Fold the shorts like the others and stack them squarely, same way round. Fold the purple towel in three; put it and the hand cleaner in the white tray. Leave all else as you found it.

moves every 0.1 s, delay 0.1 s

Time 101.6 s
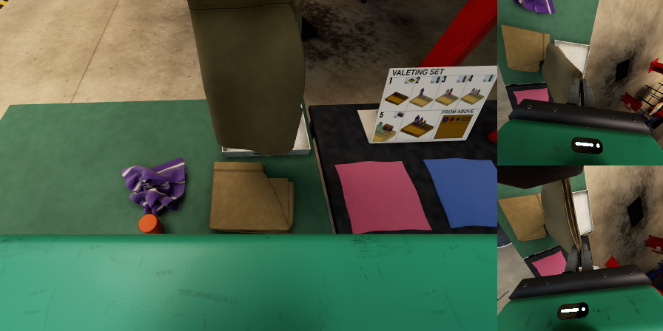C561 R506551356499590543498457590006e597509312 L473550356499590544498456590005e386526316 E500560

hold
hold
hold
hold
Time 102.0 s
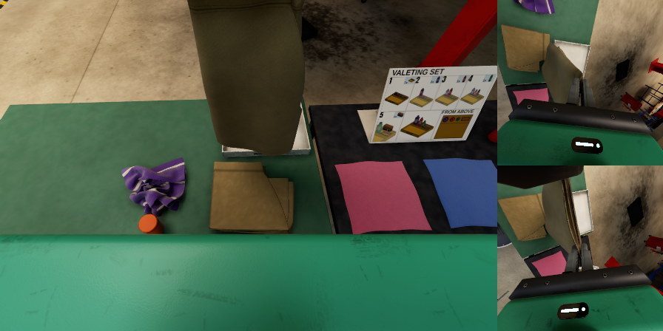C561 R506551356499590543498457590006e597509312 L473550356499590544498456590005e386526316 E500560

hold
hold
hold
hold
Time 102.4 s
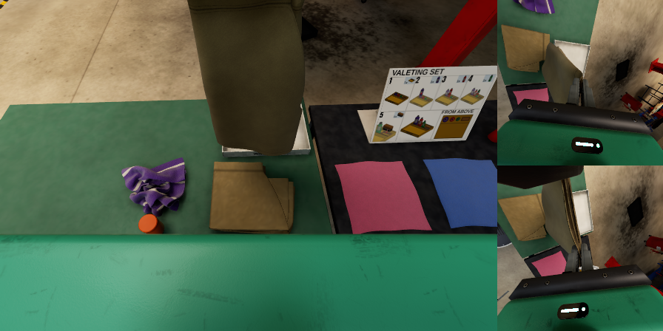C561 R506551356499590543498457590006e597509312 L473550356499590544498456590005e386526316 E500560

hold
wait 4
R498508500500500500500 L498508500
R495517502 L495518501499500500500
R493522503499500500500 L493522503
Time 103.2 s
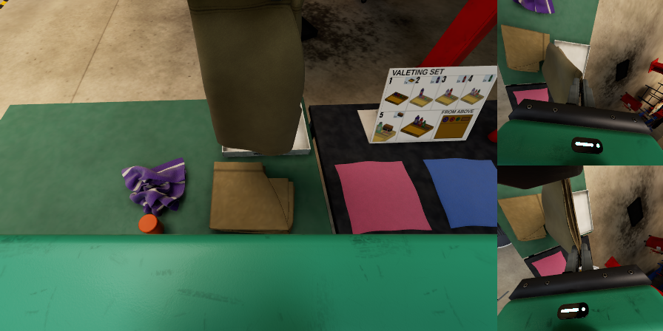C561 R506554356499590543498457590006e596510313 L473552356499590543498457590005e384529317 E500560

R493522504 L493522503
R494521503 L493521502499500500500
R494520502500500500500 L494521501
R495520502499501500500e493508507 L495521501499501500500
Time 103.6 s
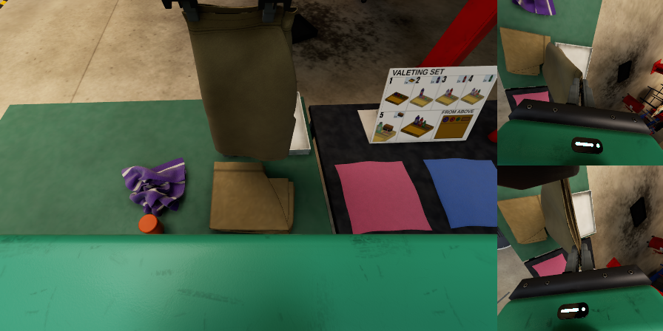C561 R503564358499591542498458591006e594515316 L470562358499591542498458591005e381535316 E500560

R495521502 L495521501
R496524500499500500500 L495523500498500500500
R497527497498500500500 L497527497
R498527496497500500500 L498528496498500500500e495512499
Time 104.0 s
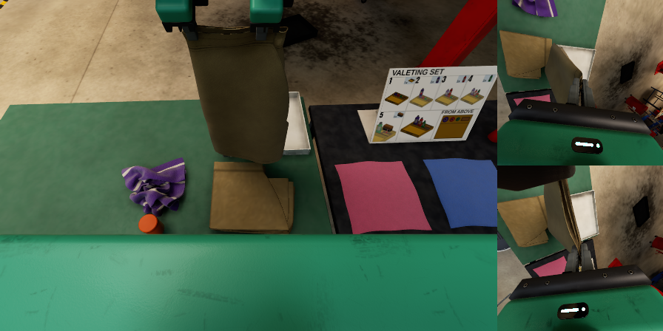C561 R501574359500592540499460592006e592520320 L468573359499592540499460592005e379541316 E500560

R499526494497500500500 L499526494497500500500e495512499
R500523489498500500500 L500522489
R500519484498500500500 L500519484498500500500
R501517481e500505502 L501517481498500500500
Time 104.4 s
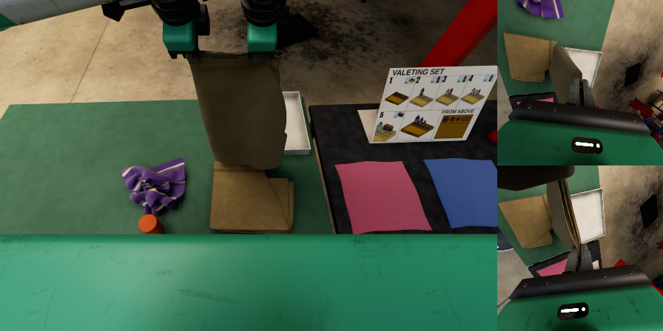C561 R500585356499593536499464593006e592524321 L467584355499593537499463593005e377545315 E500560

R501517481498500500500 L501517481497500500500
R501515482498500500500 L501515482
R500514484497499500500 L501513483498500500500
R500513484 L500513484497500500500
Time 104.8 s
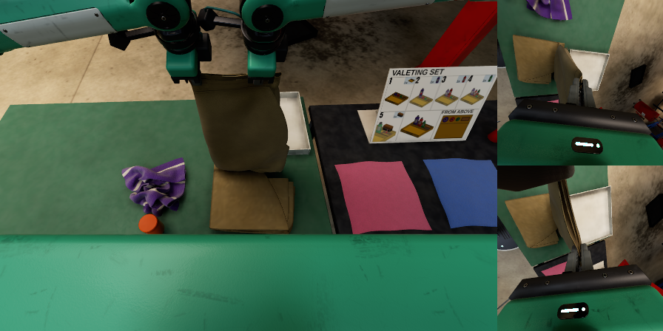C561 R500593349499594534499466594006e592527322 L467591348499594534499466594005e376549315 E500560

R501513483498500500500 L500513484
R501512483498500500500 L501512483498500499500
R501511484497500499500 L501511484498499500500
R500507489 L501507489498500500500
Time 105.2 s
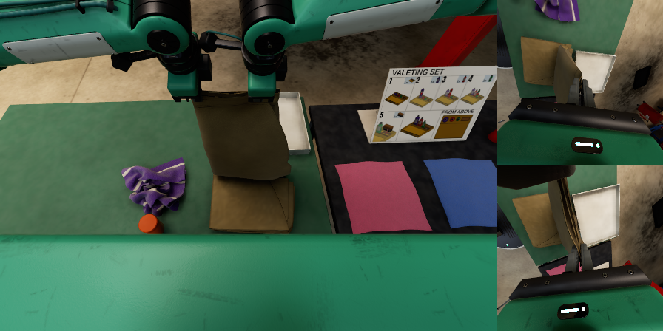C561 R500599342499595531499469595006e592530323 L467597342500595531499469595005e375552314 E500560

L501502496499500500500
hold
hold
hold
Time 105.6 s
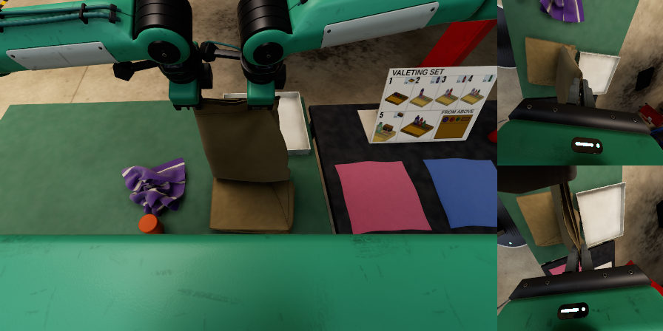C561 R500600341500596529499471596006e592530323 L467599340499596529499471596005e375553314 E500560

hold
hold
hold
L501499499
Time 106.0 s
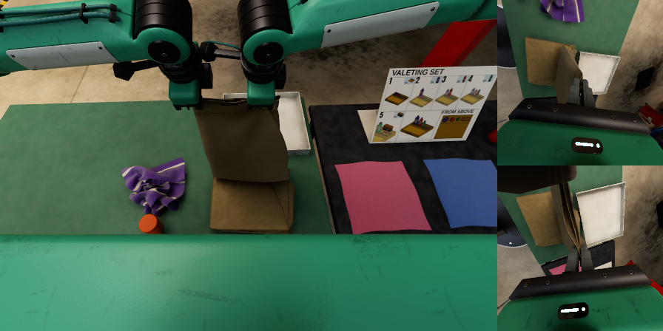C561 R500600341500596529499471596006e592530323 L467599340499596530499470596005e375553314 E500560

hold
hold
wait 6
R501499489499500500500 L501499489499500500500
R501500480498500500500 L501499480498500500500
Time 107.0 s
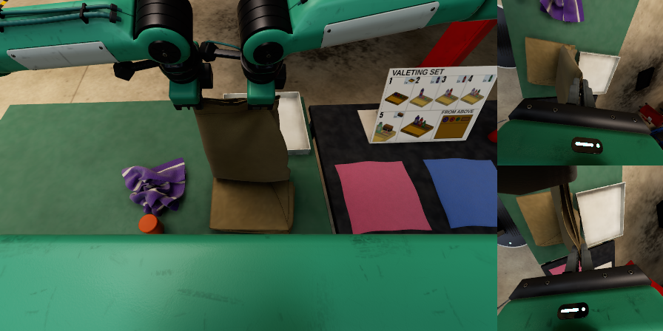C561 R500600340500596529499471596006e592530323 L467599340499596529499471596005e375553314 E500560

R501500476498500500500e500499500 L501499476497500500500
R500500476497500500500e499498500 L501500476497500500500
R500500476497500500500e499499500 L501500477497500500500
R500500477497500500500e499499500 L501500477497500500500
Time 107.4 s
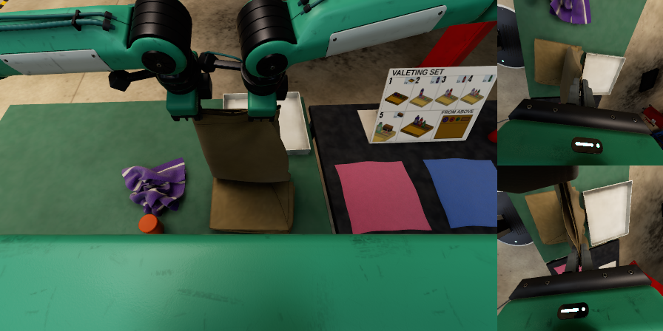C561 R500601331500597526499474597006e591529323 L467599331500597526499474597005e375553315 E500560

R500500478497500500500 L501500477497500500500
R501500477497500500500 L501500477497500500500e499496500
R501500476497500500500 L501500477497500500500e500496500
R501500478497500500500 L501500478497500500500e502501501
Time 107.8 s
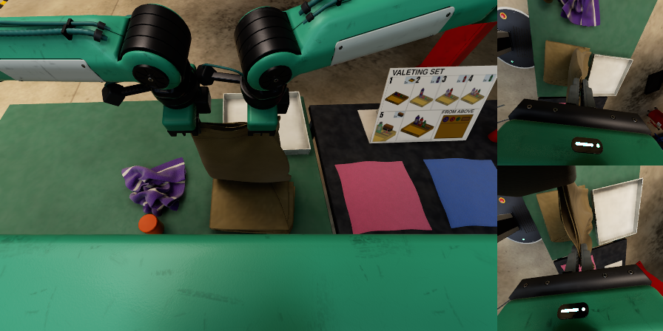C561 R500601321500598522499478598006e590529323 L467599321500598522499478598005e375551315 E500560

R501499486 L501499486
L501499494
L500501498
R500499499
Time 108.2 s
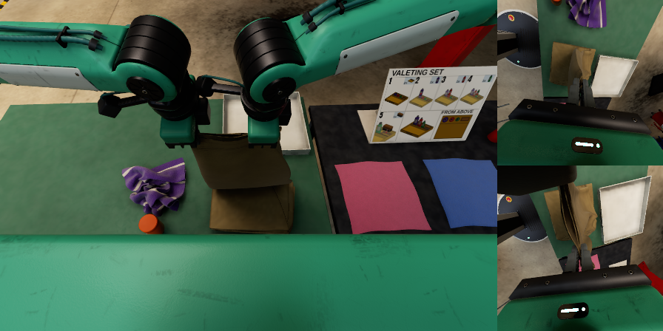C561 R501601317500598520499480598006e590528324 L468600317500598520499480598005e376552315 E500560

hold
hold
hold
hold
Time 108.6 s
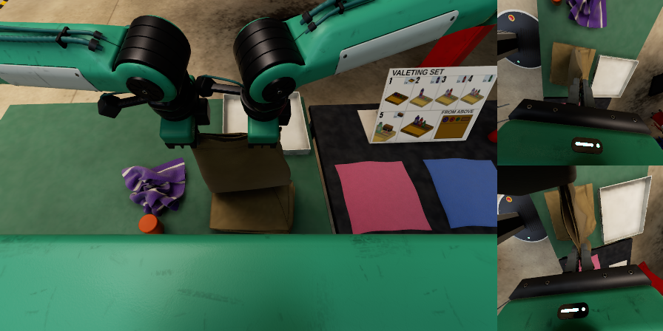C561 R500601317500598520499480598006e590528324 L468600317500598520499480598005e376552315 E500560

hold
hold
hold
hold
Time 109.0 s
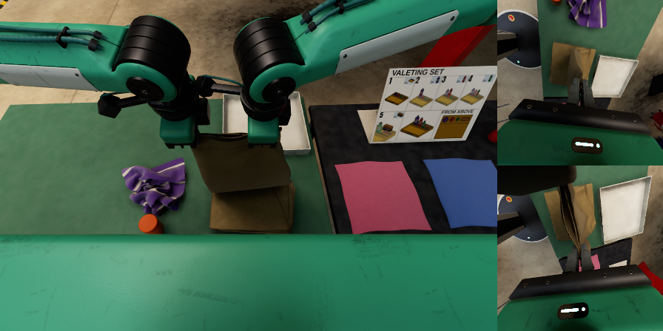C561 R500601317500598520499480598006e590528324 L468600317500598520499480598005e376552315 E500560

hold
hold
hold
hold
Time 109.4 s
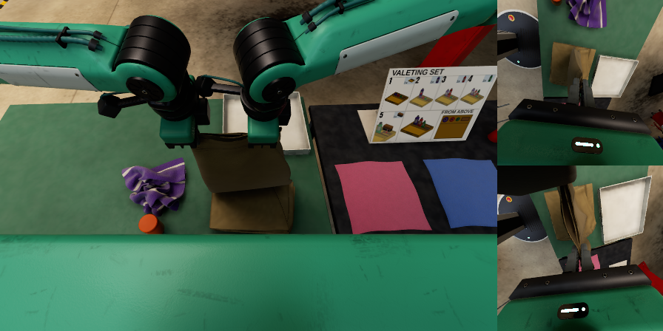C561 R500601317500598520499480598006e590528324 L468600317500598520499480598005e376552315 E500560

hold
hold
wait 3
R501495494499500500500 L501499496499500500500
R501491490 L502499493498500500500
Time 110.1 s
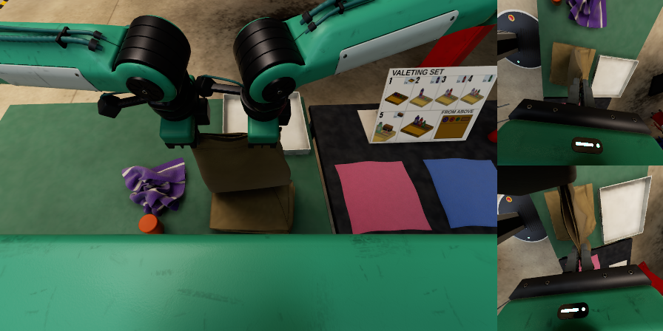C561 R501601316500598519499481598006e590528324 L468600316500598519499481598005e376552315 E500560

R502489488498500500500 L502499491498500500500
R502489487 L502500491498500500500
R501493487497500500500 L501500490498500500500
R501497487497500500500 L501501489497500500500
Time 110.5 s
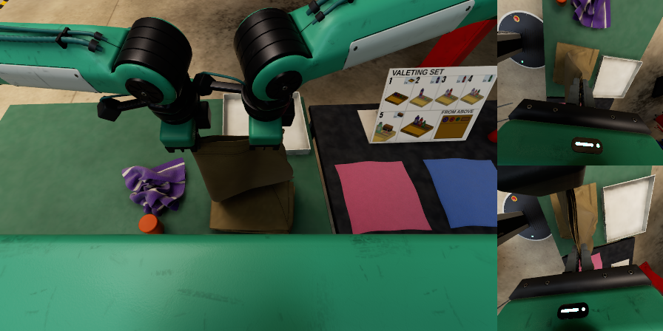C561 R501597312500599516499484599006e590526323 L468600313500599516499484599005e376553316 E500560

R501500486496500500500 L501501488496500500500
R500500487497500500500 L501501489496500500500
R500499491498500500500 L500500493
hold
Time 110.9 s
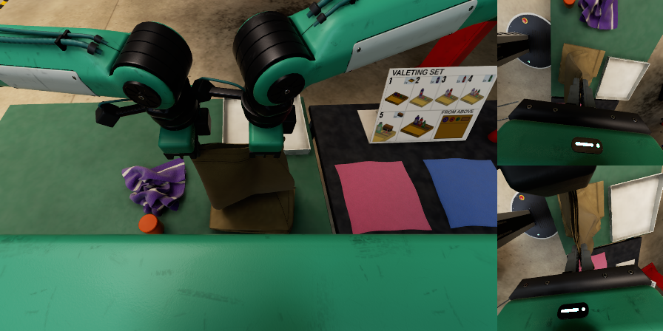C561 R501597307500599512499488599006e589527323 L468600309500599512499488599005e377553316 E500560

hold
R501499499
hold
hold
